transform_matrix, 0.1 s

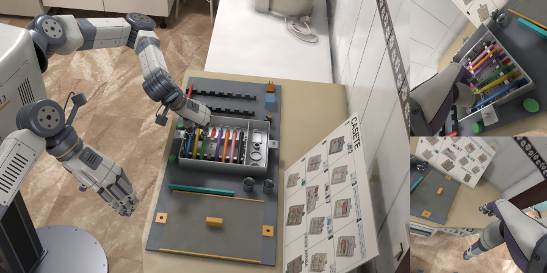R 450 -150 268, 0 0 -100, 100 0 0, 96, tips 15 -12 123, 21 106 124, 4 106 125, -13 107 122, -28 104 102. L 491 293 47, -3 14 -99, -97 -24 0, 0, tips 15 -37 124, 16 -57 125, 6 -45 63, -10 -43 56, -22 -42 51. Base. Camera 840 -688 1078, -22 67 -71, 94 33 2
right matrix: 0.000 1.000 0.000 0.450 1.000 0.000 0.000 -0.150 0.000 0.000 -1.000 0.268; gripper: 0.096; thumb: 0.015 -0.012 0.123; index: 0.021 0.106 0.124; middle: 0.004 0.106 0.125; ring: -0.013 0.107 0.122; little: -0.028 0.104 0.102
left matrix: 0.240 -0.970 -0.035 0.491 -0.960 -0.242 0.144 0.293 -0.148 -0.001 -0.989 0.047; gripper: 0.000; thumb: 0.015 -0.037 0.124; index: 0.016 -0.057 0.125; middle: 0.006 -0.045 0.063; ring: -0.010 -0.043 0.056; little: -0.022 -0.042 0.051
base: 0.000 0.000 0.000

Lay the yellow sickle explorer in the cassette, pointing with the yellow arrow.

left matrix: 0.240 -0.970 -0.033 0.492 -0.960 -0.242 0.144 0.292 -0.147 -0.002 -0.989 0.046; thumb: 0.016 -0.048 0.121; index: 0.018 -0.045 0.122; middle: 0.006 -0.045 0.062; ring: -0.011 -0.043 0.056
